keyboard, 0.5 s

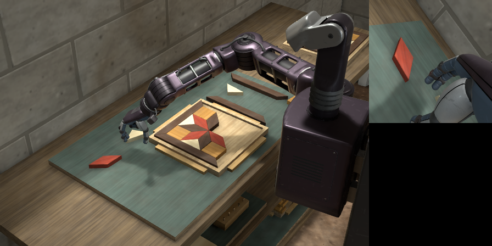R -156 1015 1292, 3 100 -2, -95 4 32, 48, tips 13 9 105, 20 70 106, 5 70 105, -8 33 55, -18 33 50. Base. Camera 1924, -1 60 80, 100 1 0

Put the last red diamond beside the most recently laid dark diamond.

> a79 f18 s29 i1 e20 j1
